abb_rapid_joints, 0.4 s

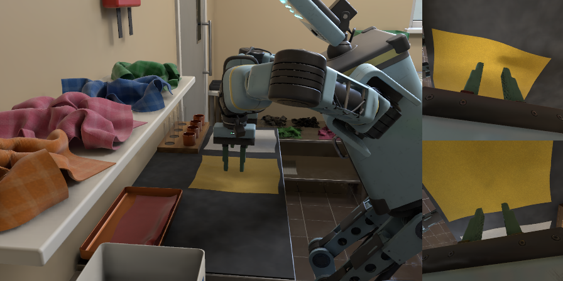R joints 127 8 -92 101 -82 87 3, 411 43 61, 0 1 -100, 100 0 0, 33. L joints -26 132 55 126 105 -72 -22, 412 224 60, 0 1 -100, 100 1 0, 33. Torso joints 387. Base. Camera 326 1212 498, 14 -93 -34, -99 -15 -1
T_ROB_R: MoveAbsJ [126.7,7.8,-92.4,101.1,-82.1,86.9,3.1], vmax, fine, tool0;
T_ROB_R: g_MoveTo 32.7;
T_ROB_L: MoveAbsJ [-26.1,132.0,55.0,125.6,104.9,-71.8,-21.5], vmax, fine, tool0;
T_ROB_L: g_MoveTo 33.3;
Set_torso [387.1];
Set_base [0.0,0.0,0.0];

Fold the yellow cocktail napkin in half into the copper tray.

T_ROB_R: MoveAbsJ [125.4,7.4,-93.8,101.1,-83.9,85.9,2.9], vmax, fine, tool0;
T_ROB_L: MoveAbsJ [-27.7,132.2,53.8,126.0,102.7,-70.1,-20.8], vmax, fine, tool0;
Set_base [0.0,-0.1,0.0];
